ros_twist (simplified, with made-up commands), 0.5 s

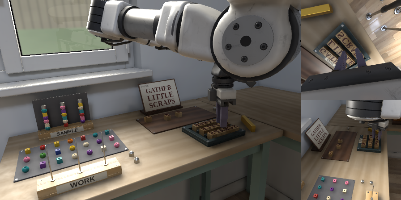R 437 -310 52, 0 0 -100, -70 72 0, 28. Base. Camera 129 339 336, 67 -69 -27, -72 -69 -6

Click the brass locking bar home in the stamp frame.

twist: {linear: {x: -0.030, y: -0.117, z: 0.000}, angular: {x: 0.01, y: 0.00, z: -1.31}}
gripper: {position: 0.028}
cmd_vel: {linear: {x: 0.000, y: 0.000}, angular: {z: 0.000}}
